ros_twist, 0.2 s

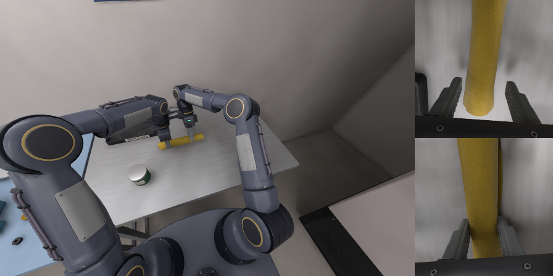R 519 -79 27, -44 0 -90, 90 1 -44, 34. L 511 38 43, 5 0 -100, -100 -1 -5, 56. Base. Camera 48 -23 578, 61 -19 -77, -29 -96 0

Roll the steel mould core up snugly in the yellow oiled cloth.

right_twist: {linear: {x: 0.001, y: 0.004, z: 0.001}, angular: {x: -0.01, y: 0.09, z: 0.00}}
right_gripper: {position: 0.049}
left_twist: {linear: {x: 0.003, y: -0.002, z: 0.003}, angular: {x: -0.01, y: -0.07, z: 0.00}}
left_gripper: {position: 0.056}
cmd_vel: {linear: {x: 0.000, y: 0.000}, angular: {z: 0.00}}
